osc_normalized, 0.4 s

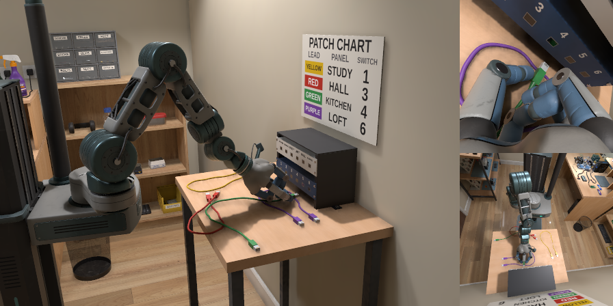R 609 -45 868, 76 4 -64, 5 -100 -1, 17, tips 0 -18 158, -14 0 130, 0 18 157, 23 0 97. Base. Camera 233 -1149 1372, 18 94 -30, 98 -20 -4

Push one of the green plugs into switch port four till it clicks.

[0.000, 0.000, 0.000, 0.000, 0.000, 0.000, 1.00, 0.000, 0.046, -0.001, 0.000, 0.000, 0.000, 0.000, -0.045, 0.000, 0.000, 0.000, 0.000, 0.000, 0.000, 0.000]
